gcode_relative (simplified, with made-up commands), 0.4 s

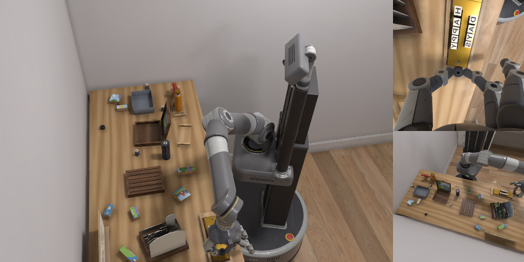R 171 637 82, 0 0 -100, -92 -40 0, 20, tips 0 -24 176, 30 100 173, 0 20 178, -30 101 173. Base. Camera 176 1389 1433, 9 -70 -71, -99 -14 1

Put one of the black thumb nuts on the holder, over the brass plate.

G91 G1 X-0.7 Y0.7 Z-6.1 A0.0 B0.0 C0.0 S5.5
